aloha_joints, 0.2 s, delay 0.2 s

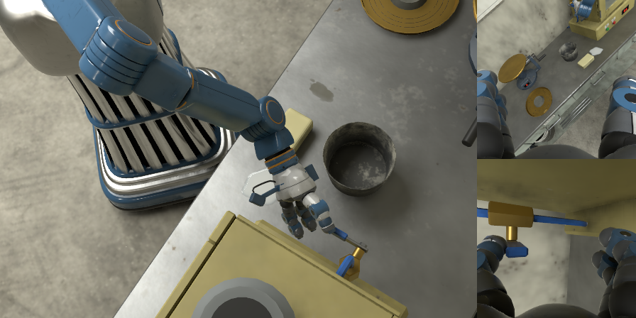R joints 67 50 24 93 30 -59 126, 398 -719 267, 23 -89 -39, -32 31 -90, 93, tips 0 -63 114, 15 53 117, -15 52 117. L joints 1 -12 -6 135 57 57 -48, 335 82 586, 29 -87 -39, -92 -14 -37, 115, tips 0 72 116, 15 -71 117, -15 -71 117. Torso joints 412. Camera 341 -1036 1465, -4 37 -93, 97 -20 -12
[0.012, -0.214, -0.098, 2.351, 0.990, 0.989, -0.841, 1.00, 0.000, 0.072, 0.116, 0.015, -0.071, 0.117, -0.015, -0.071, 0.117, 1.167, 0.876, 0.426, 1.619, 0.527, -1.031, 2.205, 0.81, 0.000, -0.063, 0.114, 0.015, 0.053, 0.117, -0.015, 0.052, 0.117, 0.412]

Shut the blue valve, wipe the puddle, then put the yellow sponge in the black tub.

[0.011, -0.213, -0.096, 2.351, 0.991, 0.987, -0.839, 1.00, 0.000, 0.072, 0.116, 0.015, -0.071, 0.117, -0.015, -0.071, 0.117, 1.165, 0.880, 0.426, 1.624, 0.530, -1.035, 2.205, 0.66, 0.000, -0.046, 0.116, 0.015, 0.053, 0.117, -0.015, 0.053, 0.117, 0.412]
